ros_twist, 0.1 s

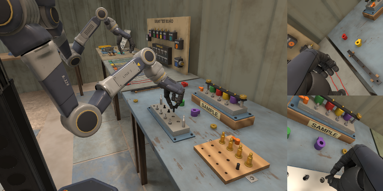R 515 -118 83, 0 0 -100, 94 -35 0, 0, tips 15 38 124, 17 56 125, 6 45 63, -10 43 56, -22 42 51. L 439 347 251, 0 0 -100, -98 18 0, 39, tips 15 -20 124, 21 -75 125, 4 -74 125, -12 -75 122, -27 -77 109. Base. Camera 204 -688 425, 28 87 -41, 94 -33 -5

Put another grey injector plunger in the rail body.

right_twist: {linear: {x: -0.009, y: 0.003, z: -0.048}, angular: {x: 0.00, y: 0.00, z: 0.00}}
right_gripper: {position: 0.000}
right_thumb: {thumb_x: 0.000, thumb_y: 0.000, thumb_z: 0.000}
right_index: {index_x: 0.000, index_y: 0.000, index_z: 0.000}
right_middle: {middle_x: 0.000, middle_y: 0.000, middle_z: 0.000}
right_ring: {ring_x: 0.000, ring_y: 0.000, ring_z: 0.000}
right_little: {little_x: 0.000, little_y: 0.000, little_z: 0.000}
left_twist: {linear: {x: 0.000, y: 0.000, z: 0.000}, angular: {x: 0.00, y: 0.00, z: 0.00}}
left_gripper: {position: 0.039}
left_thumb: {thumb_x: 0.000, thumb_y: 0.000, thumb_z: 0.000}
left_index: {index_x: 0.000, index_y: 0.000, index_z: 0.000}
left_middle: {middle_x: 0.000, middle_y: 0.000, middle_z: 0.000}
left_ring: {ring_x: 0.000, ring_y: 0.000, ring_z: 0.000}
left_little: {little_x: 0.000, little_y: 0.000, little_z: 0.000}
cmd_vel: {linear: {x: 0.000, y: 0.000}, angular: {z: 0.00}}
